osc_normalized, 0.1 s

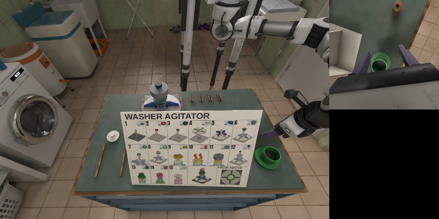R 714 102 123, -28 -15 -95, -50 86 1, 74. Base. Camera 996 -269 627, -62 -5 -78, 0 100 -7

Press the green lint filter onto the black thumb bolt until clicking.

[0.120, 0.011, -0.034, -0.012, 0.016, 0.106, -0.35, 0.000, 0.000, 0.000]
